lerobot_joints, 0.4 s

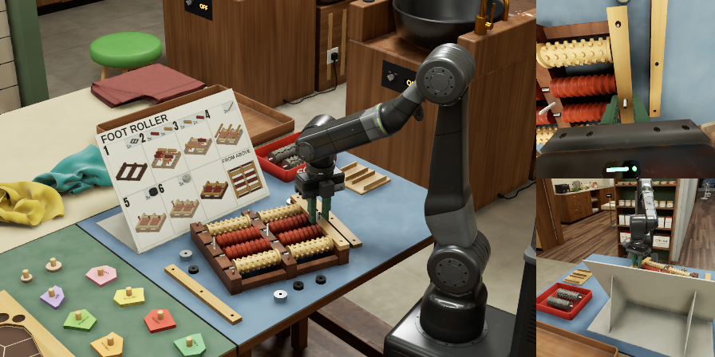R joints -10 16 104 0 60 40, 425 2 62, 0 0 -100, -49 -87 0, 24. Torso joints 299. Base. Camera -529 1541 1168, 51 -71 -48, -81 -58 -1
{"j1.pos": -10.5, "j2.pos": 16.0, "j3.pos": 103.6, "j4.pos": 0.2, "j5.pos": 60.3, "j6.pos": 39.9, "grip.pos": 22, "t1.pos": 299.5, "forward.pos": 0.0, "left.pos": 0.0, "turn_left.pos": 0.0}

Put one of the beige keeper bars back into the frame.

{"j1.pos": -10.5, "j2.pos": 16.1, "j3.pos": 103.6, "j4.pos": 0.2, "j5.pos": 60.2, "j6.pos": 39.9, "grip.pos": 36, "t1.pos": 299.3, "forward.pos": -0.2, "left.pos": 0.1, "turn_left.pos": 0.0}
